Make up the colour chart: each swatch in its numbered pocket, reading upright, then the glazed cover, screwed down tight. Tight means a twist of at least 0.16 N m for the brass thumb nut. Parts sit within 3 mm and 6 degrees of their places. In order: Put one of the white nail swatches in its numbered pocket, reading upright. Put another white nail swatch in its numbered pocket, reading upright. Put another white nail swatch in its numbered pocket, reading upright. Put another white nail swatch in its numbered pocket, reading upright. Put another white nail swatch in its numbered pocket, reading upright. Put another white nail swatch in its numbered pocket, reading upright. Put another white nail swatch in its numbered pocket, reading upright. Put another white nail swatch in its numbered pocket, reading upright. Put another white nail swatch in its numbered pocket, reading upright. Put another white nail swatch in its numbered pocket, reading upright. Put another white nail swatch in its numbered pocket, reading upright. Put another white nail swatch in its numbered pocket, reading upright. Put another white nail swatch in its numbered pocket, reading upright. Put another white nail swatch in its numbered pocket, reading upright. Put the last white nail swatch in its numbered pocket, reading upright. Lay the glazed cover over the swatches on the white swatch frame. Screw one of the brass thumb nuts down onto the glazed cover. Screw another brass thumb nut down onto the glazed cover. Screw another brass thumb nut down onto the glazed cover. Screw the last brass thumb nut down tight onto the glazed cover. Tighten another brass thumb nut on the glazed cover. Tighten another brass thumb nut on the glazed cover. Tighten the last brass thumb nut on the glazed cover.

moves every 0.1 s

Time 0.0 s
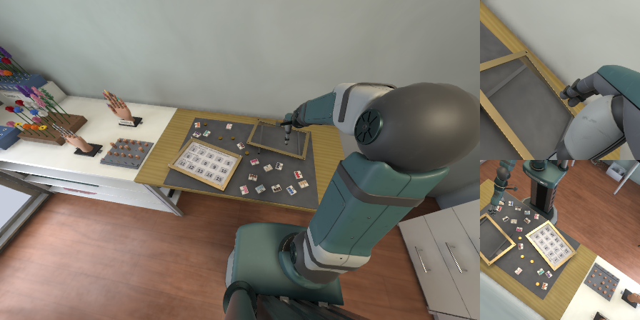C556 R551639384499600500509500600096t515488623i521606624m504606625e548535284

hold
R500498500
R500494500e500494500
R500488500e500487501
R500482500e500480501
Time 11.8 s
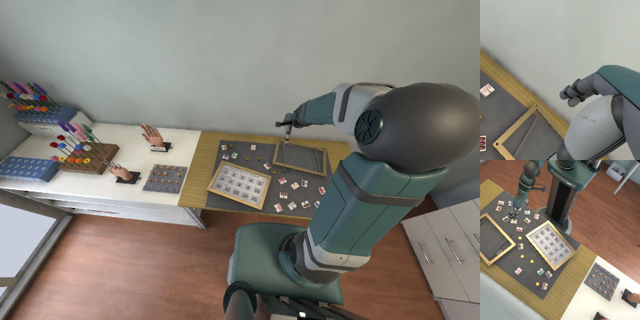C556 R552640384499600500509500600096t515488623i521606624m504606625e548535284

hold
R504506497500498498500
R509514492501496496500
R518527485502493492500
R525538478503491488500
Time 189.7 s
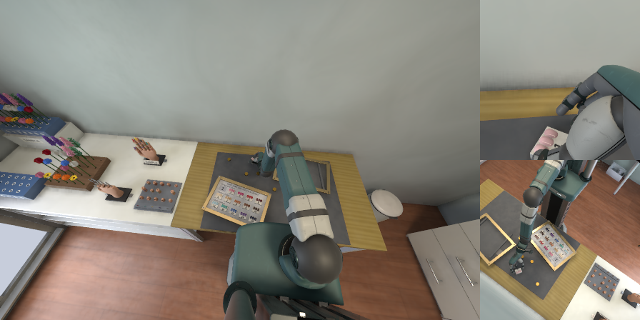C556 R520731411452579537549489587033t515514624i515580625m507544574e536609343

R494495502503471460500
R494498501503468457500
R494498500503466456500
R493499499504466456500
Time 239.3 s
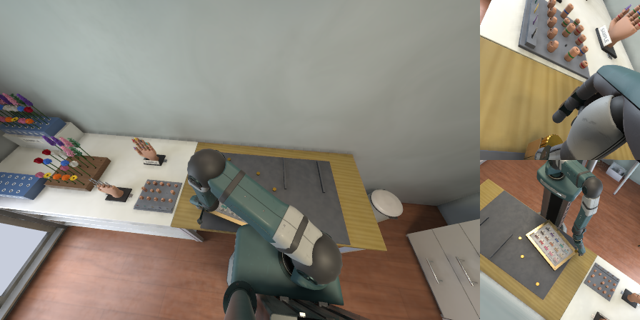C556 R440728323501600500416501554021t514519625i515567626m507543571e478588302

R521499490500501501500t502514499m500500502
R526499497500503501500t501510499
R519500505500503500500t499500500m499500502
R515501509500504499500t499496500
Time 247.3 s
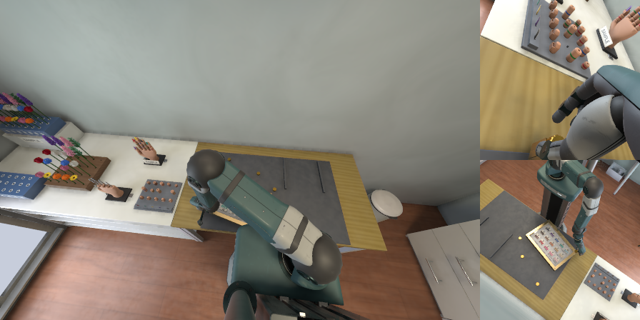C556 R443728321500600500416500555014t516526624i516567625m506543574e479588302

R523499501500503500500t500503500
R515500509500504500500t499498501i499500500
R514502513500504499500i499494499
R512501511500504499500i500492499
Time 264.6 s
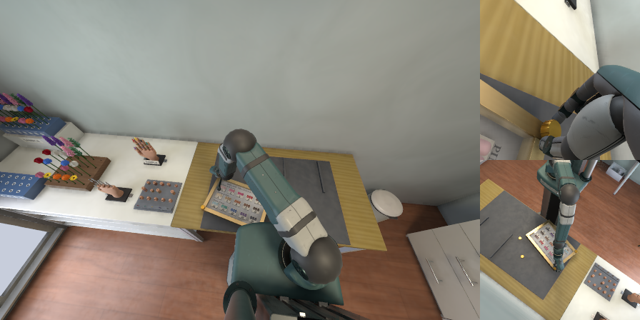C556 R464728374516596522418500557009t515530624i515564625m507545563e498593326

R502499503489520510500
R502500503488523512500
R502500502490522512500
R502500502493518510500
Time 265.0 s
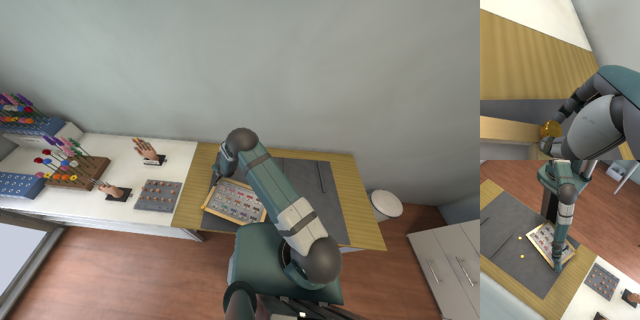C556 R464728375503600502440500580009t514530624i515563625m507545563e500593326

R501500501496510506500
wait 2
R501500500500500500500t502508498i501494498
Rt500503500i500498500
Rt500499500i500501500
Rt500498500i500502500
hold
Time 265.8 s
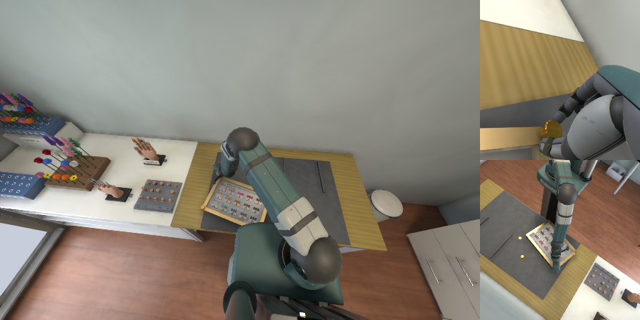C556 R464728375498600499448500585012t514528624i515566625m507545563e501593327

hold
R500500500
hold
R500499502
R500499508501499499500t500499500i500499500m500500501
R499500513501498498500
R494500508501497498500
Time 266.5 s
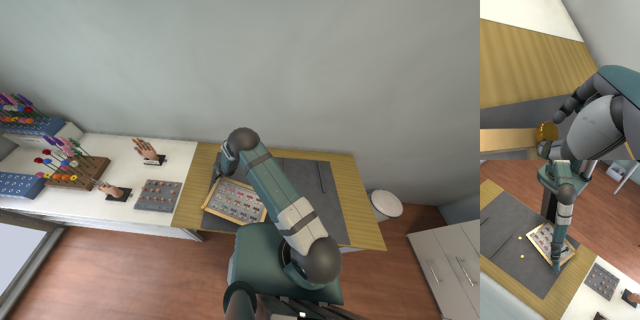C556 R464728377500600499446500584017t514523625i515565625m507545563e501593327

R488499501501497499500t500504499
R483499498501496500500t501507499
R484500496t504510499
R499499489t505514498
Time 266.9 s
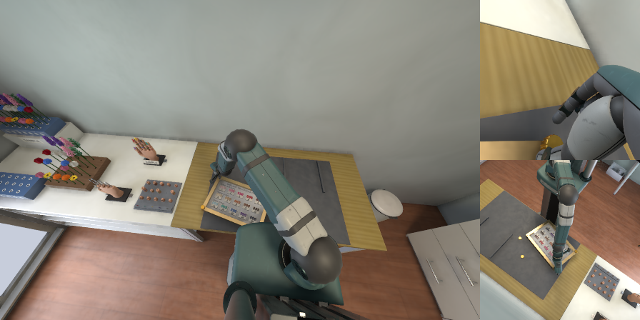C556 R460728377501600500443501582024t511517625i515565625m507545563e498594326

R516499483t503515498
R522499488500502500500t502511498
R519500497500503500500t500500501i500501500m500499503
R518502502499504500500t499496501i500496499m500499504
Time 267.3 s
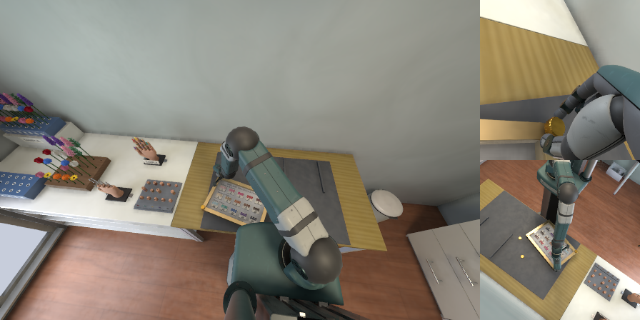C556 R465727373500600501444499583012t516532623i515573626m507544564e501591326

R516502504t499494501i500492499
R501501511i501489498
R484500518500499500500i501490498
R478500513500498500500i501494499
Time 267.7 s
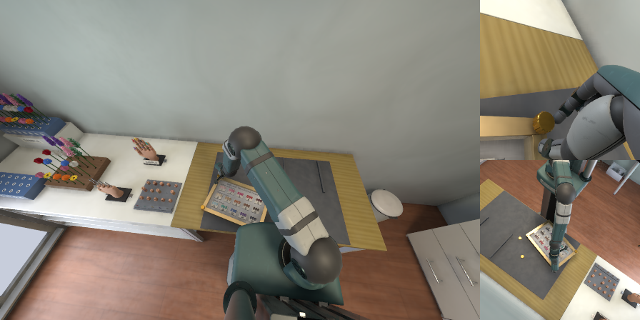C556 R465727377500600500446500584012t515527624i515564624m507543567e501593328

R481500502500497500500i500501500m500500502
R483499497500497500500t503505500i500503501
R484500495500497500500t507509500m500500502
R499500489501499501500t507513499m500500502
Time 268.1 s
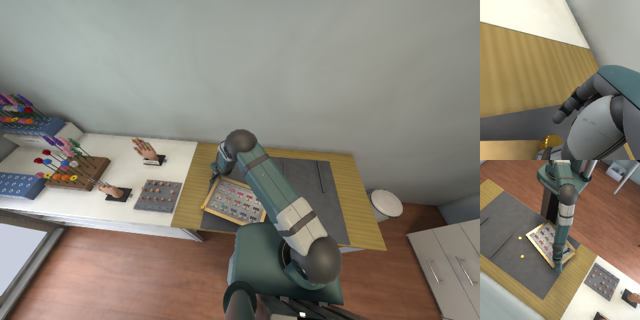C556 R459728376501600499442501582022t513518625i515566625m507543569e498594326

R516499483501501501500t505514498
R523499487500503500500t502507498
R519499498500503500500t499499500i500501500m500500502
R518502503499503499500t498496501
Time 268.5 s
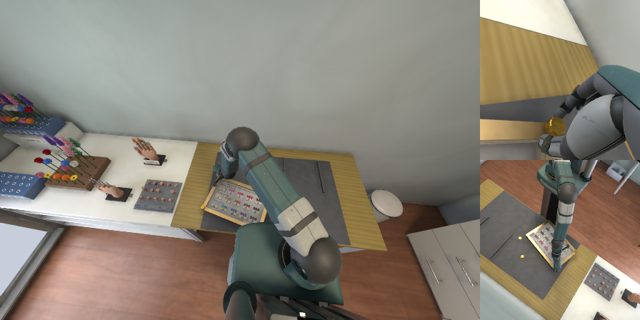C556 R465727372500600500445499583013t517530623i515573626m507543571e501591326

R516501505499503500500i500492499
R502500511i500490498
R484500517500499500500i500490499
R477501513500497499500i500496500
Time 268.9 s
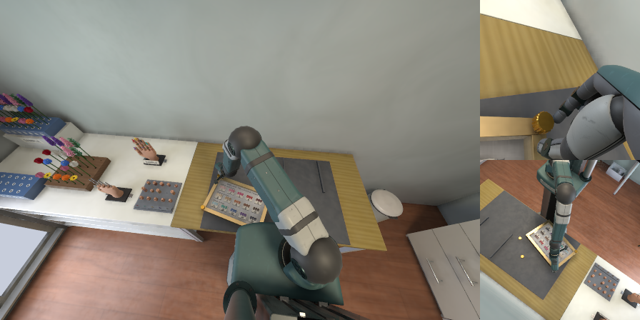C556 R465727377500600500446500584013t515527625i515565625m507543572e501593328

R481501503500497500500i500501501m499500501
R483499497501497501500i500503500
R485499495501497501500t506510499
R499500489500499500500t507513499
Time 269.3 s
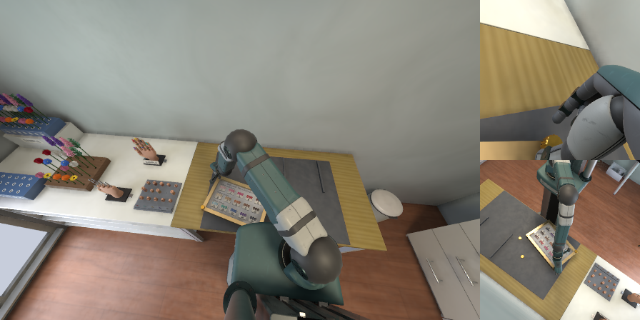C556 R459728376500600500442500582022t513518625i515566625m506543573e498594326

R516500483500501500500t504513498
R523499487500502500500
R520499498500503500500t499499500m500500501
R517501506499504500500
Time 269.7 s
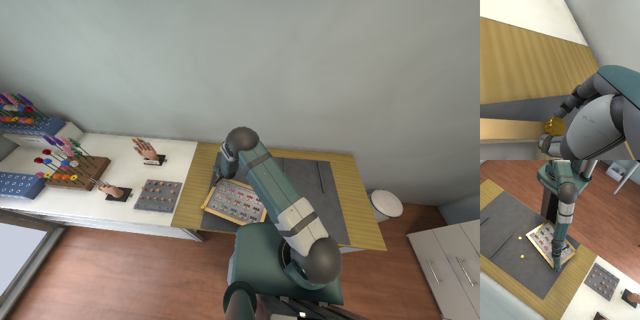C556 R465727372500600500444500583014t517530624i515574626m506543573e501591326

R517501508499504500500t498496501i500492499
R512500505i500490499
R505500502i500493499
Ri500499500
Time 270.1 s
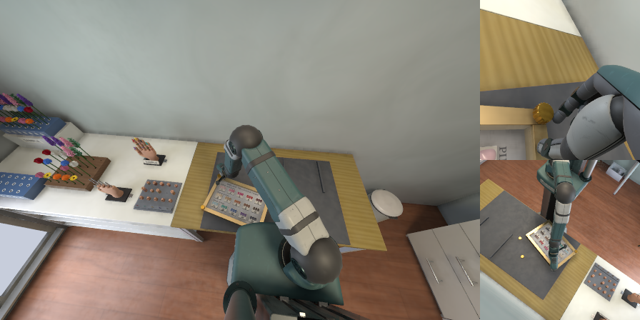C556 R469727374500600500447500585013t515526625i515565625m506543574e503591328

Ri500502500
hold
hold
R489500508500499500500
